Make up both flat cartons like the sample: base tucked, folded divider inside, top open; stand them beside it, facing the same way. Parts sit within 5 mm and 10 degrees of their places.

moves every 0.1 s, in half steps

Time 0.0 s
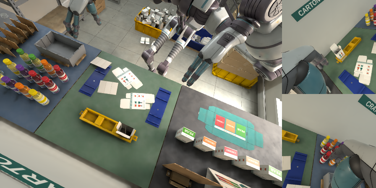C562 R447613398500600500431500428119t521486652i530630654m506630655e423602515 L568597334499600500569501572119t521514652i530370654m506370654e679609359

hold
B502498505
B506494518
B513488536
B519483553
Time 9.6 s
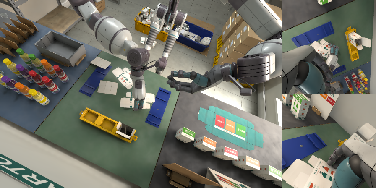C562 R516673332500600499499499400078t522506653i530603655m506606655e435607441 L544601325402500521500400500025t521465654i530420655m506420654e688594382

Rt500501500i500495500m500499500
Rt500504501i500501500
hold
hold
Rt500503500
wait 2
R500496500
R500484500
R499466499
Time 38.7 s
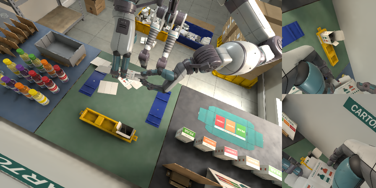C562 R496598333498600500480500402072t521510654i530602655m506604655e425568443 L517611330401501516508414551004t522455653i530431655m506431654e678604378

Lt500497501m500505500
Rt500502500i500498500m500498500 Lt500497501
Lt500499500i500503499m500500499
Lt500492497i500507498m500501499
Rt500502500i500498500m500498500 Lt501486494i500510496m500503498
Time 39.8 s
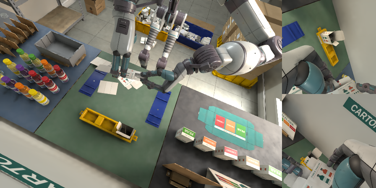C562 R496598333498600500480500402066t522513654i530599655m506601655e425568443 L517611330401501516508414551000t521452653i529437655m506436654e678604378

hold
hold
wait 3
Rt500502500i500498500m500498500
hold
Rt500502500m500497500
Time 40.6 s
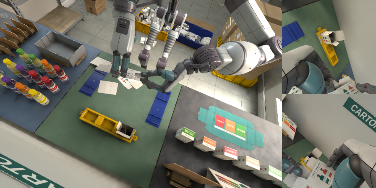C562 R496598333498600500480500402065t522514654i530598655m505600655e425568443 L517611330401501516508414551000t521452653i529437655m506436654e678604378

Rt500502500i500498500m500497500
Rt500502500
hold
hold
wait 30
Rt500497500i500503500m501503500
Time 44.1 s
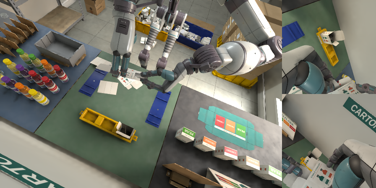C562 R496598333498600500480499402060t522517654i530596655m505598655e425568443 L517611330401501517508414551000t521452653i529437655m506436654e678604378

Rt500490500i500512500m501510500
Rt500486500i500517500m501514500
Rt500488500m500514500
Rm499512499
Rm499506499
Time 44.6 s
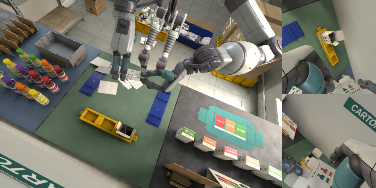C562 R496598333498600500480500402091t522503654i530613655m506614655e425568443 L517611330401501516508414551000t521452653i529437655m506436654e678604378

Rm500501500
R500498500m500498501
R499486499
R500474497m500499500
R502458496
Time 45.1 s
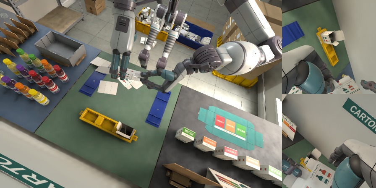C562 R495596333498600500480500402092t522502654i530613655m506615655e425567442 L517611330401501516508414551000t521452653i529437655m506436654e678604378

R496454496500502497500m500499500 L500500500501500499500
R467468503501506477500t500504500i500497500m500496500 L500494500511500498500
R436492514501512455500t500507500i500493500m500492500e456538558 L500486500521502494500
R413508521503516442500t500510500i500490500m500489500e444556580 L499480501527502491500
R410508521502516438500t500510500i500490500m500490500e448560585 L496478501529502490500
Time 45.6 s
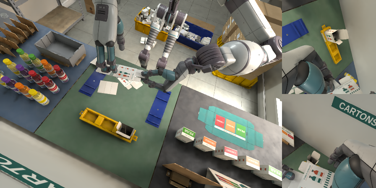C562 R487589334523597501474507404079t522508654i530607655m506607655e419571451 L517609330402502517505408539000t521452653i529437655m506436654e676602376

R416510522502516438500t500503500i500497500m500495500 L499478501530502491500
R422512519503516439500t500502500i500497500m500497500 L503480500530502491500
R424514519503516439500t500502500 L503480500529502492500
R426516518503516439500t500501500 L500480500529502492500
R437522515503516439500t500499500 L499480501529502492500
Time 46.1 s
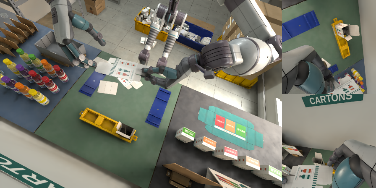C562 R468591339570571496469525408067t522514654i530601655m506601655e410587470 L518604330402504519498401514000t521452653i529437655m506436654e671599372

R454528510502516441500t500502500e491560555 L499482499526502492500
R472536505503516442500i500498500m500499500e496562548 L500488500517502495500
R484540501505516441500t500501500i500499500m500500499e503568541 L501496499e495492494
R493548498503516439500t500501500m500499500e510578537
R499546499502516441500m500501500 Li500510496m501505497
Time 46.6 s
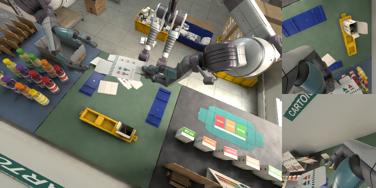C562 R462598340595527486474543414065t522515654i530600655m506600654e410604482 L517601330402505521495400501000t521452653i529437655m506436654e668597370

R501542499503514451500
R501532499501510460500
R503516497501506477500
R503510500500502492500
hold
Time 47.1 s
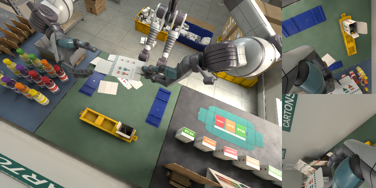C562 R462603339598499478481551416065t522515654i530600655m506601655e413615487 L517601330402505521495400501000t522452653i530437655m506436654e668597370

hold
hold
hold
R533502491497500500500t500498500i500503500m500502500
R566502485493502498500
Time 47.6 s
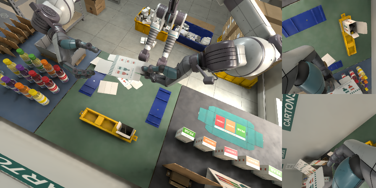C562 R466604338598499478481550415067t522514654i530601655m506602655e413616486 L517601330402505521495400501000t522452653i530437655m506436654e668597370

R587502481493502498500e510514482
R581498481492502500500e509508480
R566498485486500502500
R547498492480500505500
R527502497479500506500
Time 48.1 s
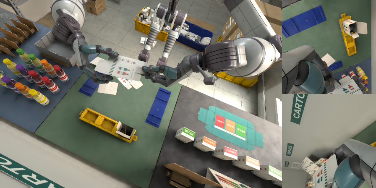C562 R482604335597498478480540411069t522513654i530603655m506603655e417621482 L517601330402505521495400501000t522452653i530437655m506436654e668597370

R513498499480502505500
R504496499483502502500
R501492499486500502500
R501490499486500502500
R500486500486500502500
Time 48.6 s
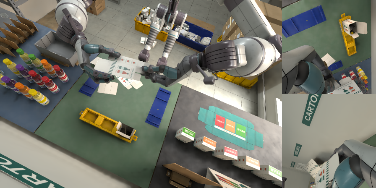C562 R484602334597498477478524405069t522513654i529603655m506603655e420626482 L517601330402505521495400501000t522452653i530437655m506435654e668597370

R500486503486500502500
R500486506486500502500t499499500
R503486509486500502500
R502484511486500502500
R504488513487500504500i501500499
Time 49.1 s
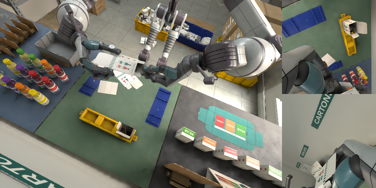C562 R484598336597498477478512403070t521512654i529603655m506603655e422630483 L517601330402505521495400501000t522452653i530437655m506435654e668597370

R504488516489500502500
R504490519489500502500
R504494519487500501500
R505496520487500501500
R505498517489500502500 Lt503484494i499509496m500506497
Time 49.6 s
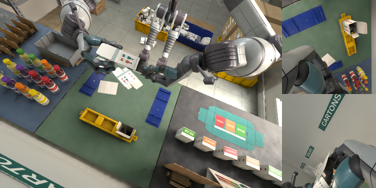C562 R486596341597498477477501403071t521512654i530604654m506603655e424635486 L517601330402505521495400501000t522452653i530437655m506435654e668597370

R502498511
R501500504
Ri500499501
hold
Rt500499500i499499501m500501500
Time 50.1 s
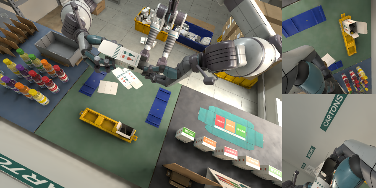C562 R486596342597498477477499403071t521512654i530604655m506603655e424636487 L517601330402505521495400501000t522452653i530436655m506436653e668597370

hold
R501498499501500501500i499500500
R502492493510502507500e470452498
R502486484519504515500
R501480483525506518500
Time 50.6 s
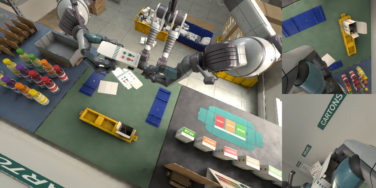C562 R486595340597504476476504403072t521512654i529604655m506604655e419628486 L517601330402505521495400501000t522452653i530436655m506436653e668597370

R498484483526506519500t500501500m500498500
R480486494518506513500t500499500i501501500m500499500
R462488503510504505500t500504500i501498500m500498500
R442492511507502499500t500500499i501500500
R429486515507500499500
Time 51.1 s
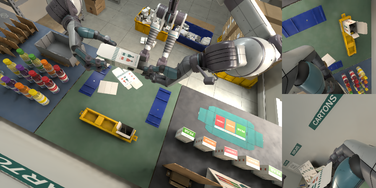C562 R477592340595516474472517406069t521513653i530603655m506602655e412614486 L517601330402505521495400501000t522452653i530436655m506436654e668597370

R420488517507500499500t500505500i500496500m500497500e485482528
R423488517504502499500t501511499i499493499m500496499
R452492510504502499500t501513499i499491499m500495499
R481496504t500498500i500501500m500502500
hold
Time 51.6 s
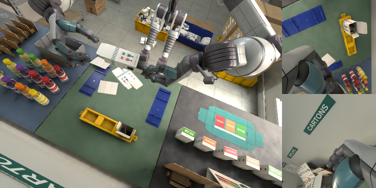C562 R465590342595516474471521407057t522521653i530598655m506599654e410611491 L517601330402505521495400501000t522452653i530436655m506436654e668597370

hold
Rm500501500
hold
R506504500492496500500t500497500i500503500m500502500
R514514500480492497500
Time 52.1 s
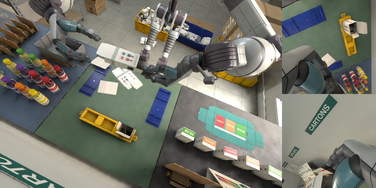C562 R466590342596515475473517405067t521514653i530602655m506602654e410612491 L517601330402505521495400501000t522452653i530436655m506436654e668597370

R531522498475490496500i500502500
R550520492477494496500
R567514486484496498500
R574510485e515518478
R568508488497498500500e509504480
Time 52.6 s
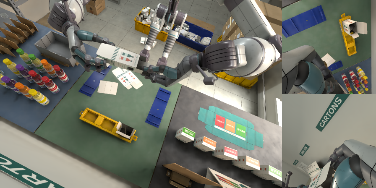C562 R480594340597510478477504403070t521513653i530603655m506603654e417624486 L517601330402505521495400501000t522452653i530436655m506436654e668597370

R554506490
R535504497497500500500
R517502506494500500500
R505500509493500501500
hold
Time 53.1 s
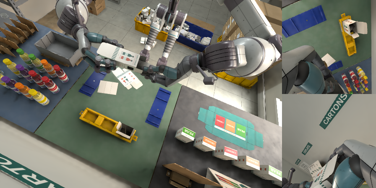C562 R487595340597509478478500403070t521513653i530603655m506603654e418626485 L517601330402505521495400501000t522452653i530436655m506436654e668597370

hold
hold
hold
R498498504504502499500
R498494507507506499500
R498494507
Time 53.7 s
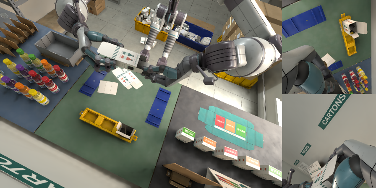C562 R487594341597509476476503403070t521513653i530603655m506603654e417624486 L517601330402505521495400501000t522452653i530436655m506436654e668597370

hold
hold
Rt500503500i500498499m500498500
Rt500506500i500495500m500495500
hold
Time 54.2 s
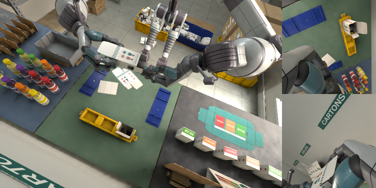C562 R487594341596510475475503403064t521516653i530601654m506600654e416623487 L517601330402505521495400501000t522452653i530436655m506436654e668597370

Rt500500501i500499500m500499500
Rt500503500i500498500
Rt501508499i500495499m500499499
Rt501514498i500492499m500497499
Ri500492499m500496499
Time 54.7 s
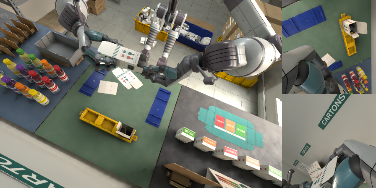C562 R487594341596510476475503403059t522520653i530599654m506600654e416623487 L517601330402505521495400501000t522452653i530436655m506436654e668597370

Rt500513499i500490500m500494500
hold
Rt500511499
Rt501510499i499493499
Rt501509499i499494499m500497499
Rt501507499i500495499
Rt500506500i500496500
Rm500498500 Lt501488496i500508497m500504498
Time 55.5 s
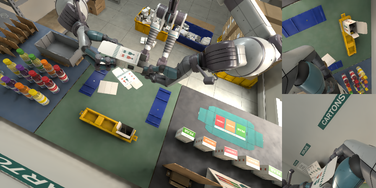C562 R487594341596510475475503403060t521518653i530598655m506599654e416623487 L517601330402505521495400501000t522452653i530436655m506436653e668597370

L501500501501500504500t500496499i500503499m500502499
Rt500508499 L501502504503502509500t500501500i500499500m500499500
Ri500495499 L501504507504502510500
L500504508503502509500t500501500i500499500m500499500
L497502508501502510500i500499500m500499500
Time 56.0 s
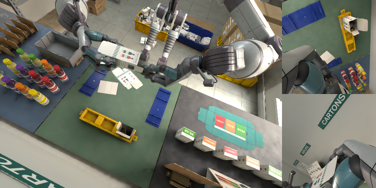C562 R487594341597510476475503403060t521518653i530599654m505599655e416623487 L517601332403498522502400500000t522454653i530434655m506434654e670599372

L495502510502504511500t500503500i500497500m500497500
L495502510504504510500t500507500i500491500m500492500
L496498507504502510500t500511500i500487500m500488501
L494496505t500512500i500486500m500487501
L494496503t500512500i500487500m500487501
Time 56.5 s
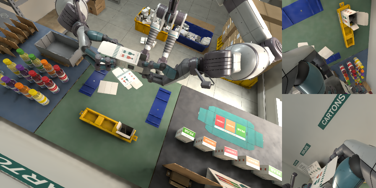C562 R487594341596510475475503403060t521518653i530599654m505599655e416623487 L516601333403491524509400497025t522466653i530421655m506421655e670603373

L494492503t500512500i500488500m500488500
L496494501t500512500i500489500m500488500
L496492501t500512500i500489500m500489500
L494494500503500500500t500507500m500492500
L493494501t500503500
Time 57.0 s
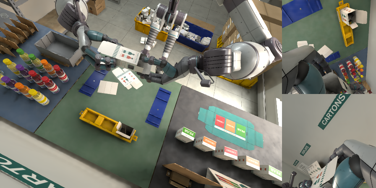C562 R487594341596510475475503403060t521518653i530599654m505599655e416623487 L515599334403490524509400496056t521481653i530405655m506404655e669602372

L494494503
L496492501t500499500
L493494501
L477490505
L461488512
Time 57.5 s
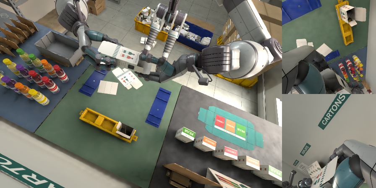C562 R487594341596510475475503403060t521518653i530599654m505599655e416623487 L513597334403490524509400496056t521480653i530404655m506404655e667602371

L456490511
L463494510
L480496505
L494498500
L501500499500500500500
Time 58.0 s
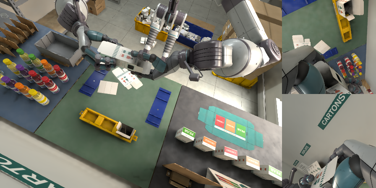C562 R487594341596510475475503403060t521518653i530599654m505599655e416623487 L505596336403490524509400496056t521480653i530404655m506404655e661602368

Lt500498500i500502500m500502500
Lt500495500i500506500m500506500
Lt500492500i500509500m500509500
Lt500490500i500505500m500506500
Lt500497500i500506500m500505500
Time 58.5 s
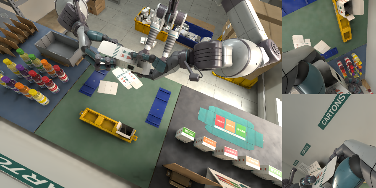C562 R486594341596510475475503403060t521518653i530599654m505599655e416623487 L505596336403490524509400496042t522473653i530412655m506411655e661603368

L500500500t500502500i500504500m500504500
Lt500500499i500503499m500502499
Lt500494499i500503499
Lt501491498
Rt502508499m500497499 Lt500491499i500503500m500502500
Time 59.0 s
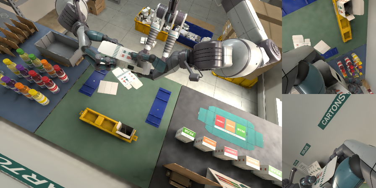C562 R487594341596510475475503403060t521518653i530598654m505599655e416623487 L505596336403490524509400496039t522473653i530414654m506413654e661603368

Li500504499
Li500505499
Li500506499m500504499
hold
Ri500494500
Rt500506500i500496500m500498500
Rt500502500i500499500m500499500
Rt500499500i500501500m500501500
hold
Rt500499500i500501500m500501500
